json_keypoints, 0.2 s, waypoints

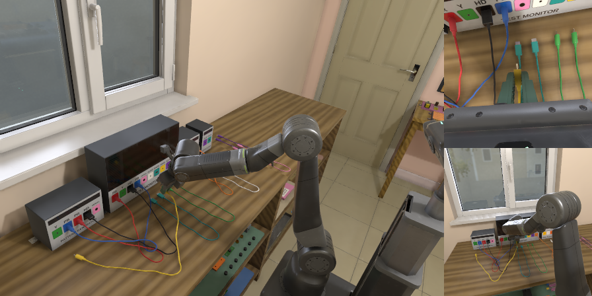R 609 135 108, 42 -3 -91, -8 -100 -1, 10. Base. Camera 7 811 851, 42 -74 -52, -83 -55 11
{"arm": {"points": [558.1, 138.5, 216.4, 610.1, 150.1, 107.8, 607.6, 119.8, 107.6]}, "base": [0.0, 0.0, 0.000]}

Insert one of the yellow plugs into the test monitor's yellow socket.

{"arm": {"points": [583.9, 90.8, 215.5, 635.4, 97.6, 106.8, 634.3, 77.7, 106.9]}, "base": [0.1, 0.0, 0.000]}
